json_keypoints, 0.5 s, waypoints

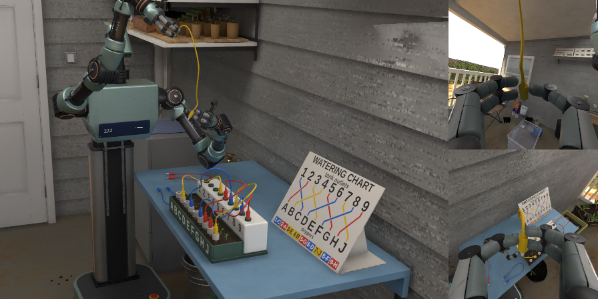R 532 91 676, 50 63 -60, 78 -62 0, 6, tips 0 -13 128, 12 9 130, -12 11 130. L 536 138 386, 46 -80 38, -88 -44 15, 14, tips 0 17 130, 12 -15 130, -12 -15 131. Base. Camera 2406 -671 842, -85 44 -28, 45 89 2
{"right": {"points": [472.4, 15.8, 748.0, 522.2, 99.1, 676.2, 542.4, 83.0, 676.1], "thumb": [0.0, -13.1, 128.4], "index": [11.5, 9.0, 130.2], "middle": [-11.5, 10.6, 130.5]}, "left": {"points": [480.6, 233.9, 339.7, 521.0, 130.5, 388.3, 551.4, 145.6, 383.0], "thumb": [0.0, 16.6, 129.7], "index": [11.5, -14.9, 130.4], "middle": [-11.5, -14.7, 130.6]}, "base": [0.0, 0.0, 0.000]}

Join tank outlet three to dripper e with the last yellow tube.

{"right": {"points": [491.6, 7.3, 729.9, 540.3, 92.8, 660.6, 556.5, 81.0, 660.3], "thumb": [0.0, -0.7, 120.6], "index": [11.5, -1.4, 123.5], "middle": [-11.5, -1.2, 123.9]}, "left": {"points": [489.9, 234.1, 339.4, 538.1, 134.0, 385.9, 555.7, 143.2, 383.1], "thumb": [0.0, 13.1, 128.2], "index": [11.5, -9.2, 129.7], "middle": [-11.5, -9.4, 129.2]}, "base": [0.0, -0.1, 0.000]}
